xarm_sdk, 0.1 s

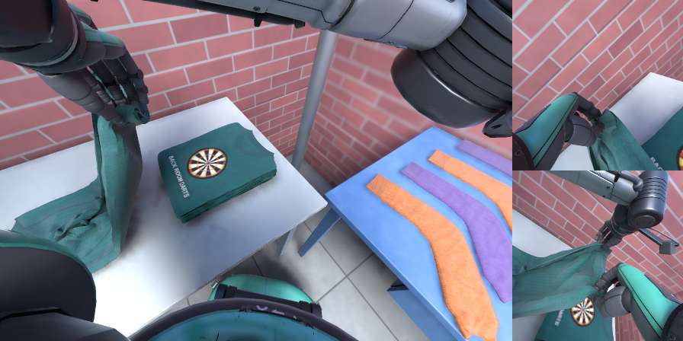R 323 263 1121, 14 10 -99, 80 58 17, 0, tips 17 45 121, 20 60 126, 5 58 125, -13 52 122, -28 53 109. L 475 399 1119, 15 9 -99, -84 -51 -17, 1, tips 17 -45 122, 21 -63 127, 5 -59 126, -13 -52 122, -28 -53 109. Base. Head 10 45. Camera 140 14 1273, 59 12 -80, 17 -98 -2
right.set_servo_cartesian([323.1, 263.1, 1121.2, 170.2, -0.2, 126.1])
right.set_gripper_position(0)
right.move_thumb(16.7, 44.6, 121.1)
right.move_index(19.9, 60.5, 126.1)
right.move_middle(4.9, 57.9, 125.3)
right.move_ring(-12.8, 52.2, 122.1)
right.move_little(-28.0, 53.4, 109.0)
left.set_servo_cartesian([474.9, 398.7, 1118.8, -170.1, 0.1, -58.8])
left.set_gripper_position(6)
left.move_thumb(17.4, -45.3, 121.5)
left.move_index(21.1, -62.8, 126.7)
left.move_middle(5.3, -59.1, 126.4)
left.move_ring(-12.7, -51.8, 121.9)
left.move_little(-27.6, -52.9, 109.5)
base.move(0.0, 0.0, 0.0)
head.move(10.0, 44.9)

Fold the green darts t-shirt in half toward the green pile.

right.set_servo_cartesian([315.5, 273.2, 1121.8, 170.1, -0.3, 127.1])
right.move_thumb(21.1, 77.3, 100.5)
right.move_index(20.0, 32.9, 113.8)
right.move_middle(4.7, 45.8, 119.3)
right.move_ring(-12.7, 51.3, 121.7)
right.move_little(-27.9, 53.4, 109.0)
left.set_servo_cartesian([464.6, 412.3, 1119.3, -170.4, 0.3, -57.7])
left.set_gripper_position(0)
left.move_thumb(21.4, -79.6, 99.5)
left.move_index(19.4, -34.2, 114.2)
left.move_middle(5.2, -43.7, 118.6)
left.move_ring(-12.4, -51.9, 121.2)
left.move_little(-27.5, -53.4, 109.5)
base.move(2.2, -4.3, -1.0)
